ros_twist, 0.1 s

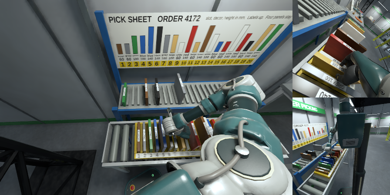R 245 -348 872, 6 -4 -100, -39 -92 1, 15, tips 15 27 124, 15 69 126, 6 44 70, -10 41 62, -21 39 57. Base. Head -26 52. Camera 119 -38 1578, 55 -27 -79, -44 -90 0

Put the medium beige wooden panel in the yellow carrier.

twist: {linear: {x: 0.002, y: 0.000, z: 0.047}, angular: {x: 0.00, y: 0.00, z: 0.00}}
gripper: {position: 0.015}
thumb: {thumb_x: 0.000, thumb_y: 0.000, thumb_z: 0.000}
index: {index_x: 0.000, index_y: 0.000, index_z: 0.000}
middle: {middle_x: 0.000, middle_y: 0.000, middle_z: 0.000}
ring: {ring_x: 0.000, ring_y: 0.000, ring_z: 0.000}
little: {little_x: 0.000, little_y: 0.000, little_z: 0.000}
cmd_vel: {linear: {x: 0.000, y: 0.000}, angular: {z: 0.00}}
head: {pan: 0.00, tilt: 0.00}
